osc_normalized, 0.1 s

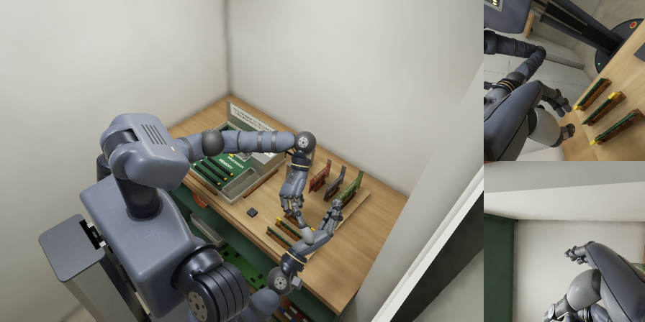R 420 -193 342, 44 58 69, 82 -57 -5, 96, tips 15 -12 123, 21 106 124, 4 106 125, -13 107 122, -28 104 102. L 488 -80 151, 7 -42 -90, 100 6 4, 19, tips 15 -30 124, 24 -63 125, 6 -63 125, -10 -40 66, -21 -39 60. Base. Camera -79 -489 1088, 44 53 -72, 76 -65 -2

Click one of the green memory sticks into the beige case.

[0.000, 0.000, 0.000, 0.000, 0.000, 0.000, -1.00, 0.000, 0.000, 0.000, 0.000, 0.000, 0.000, 0.000, 0.000, 0.000, 0.000, 0.000, 0.000, 0.000, 0.000, 0.000, 0.000, 0.000, 0.000, 0.000, 0.000, 0.000, 0.61, 0.000, 0.000, 0.000, 0.000, 0.000, 0.000, 0.000, 0.000, 0.000, 0.000, 0.000, 0.000, 0.000, 0.000, 0.000, -0.051, 0.000, 0.002]
